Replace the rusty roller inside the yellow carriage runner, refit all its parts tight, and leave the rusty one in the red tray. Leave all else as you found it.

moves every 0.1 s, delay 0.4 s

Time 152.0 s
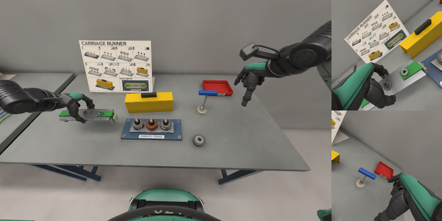C549 R569567331500600500518500598072t515487623i516605624m506543576r490541566l479539559e616563255 L416591325501600501498501400052t515488625i524421625m507421625r490458556l478459551e372532227

R486504498500499500500t500510502i499484501
R472508497500498500500t500511501i499484497 Lt503470494r499499499
R458512496500498500500t500512500i500488492
R449514496500498500500t500509496i501489484
R446514496500497500500t500510491i501489486
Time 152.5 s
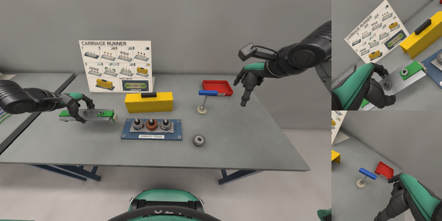C549 R567567331500600500518500598067t515490624i515600625m506544574r490541566l479539559e615564255 L416591325501600501498501400052t515488625i524421625m507421625r490458556l478459551e372532227

R446515495500497500500t501512483i502491490
R446515495500497500500t501510486i501497497
R446515495500497500500t500509491i500499499
R446515495501497500500t499501502i500496499m500500499r500500499
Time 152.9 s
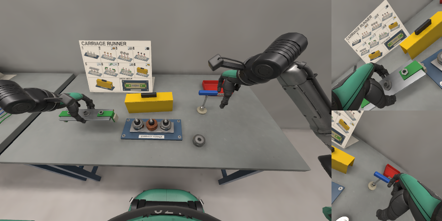C549 R546573329500600500514500599040t515506621i516578611m506544574r490541566l479539559e605570266 L416591325501600501498501400052t516488625i524421625m507421625r490457556l478458551e372532227

R446515495501497501500t500499500i500499500m500499500
R445515495500497501500t500501499e463506517
R446515495500497500500t500505497i500497499m500500499r500500499l500500499
R446514495500497500500t500510497i501492497m500500497r500500497l500500497
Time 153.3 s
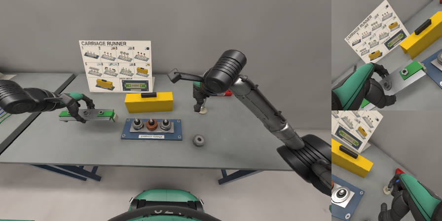C549 R523580327501600500509500600027t516517608i516574607m506544574r490541566l479539559e589575276 L416591325501600501498501400052t516488625i524421625m507421625r490457556l478458551e372532227

R447516495500497501500t501501499i500501501m500501500r500500501l500500501
R451521495501497501500t500499499i499504501l500500501e471495510
R462525496t500497500i499506502m500500502r500500502e486487512
R482525498500499501500t500499500e499491507
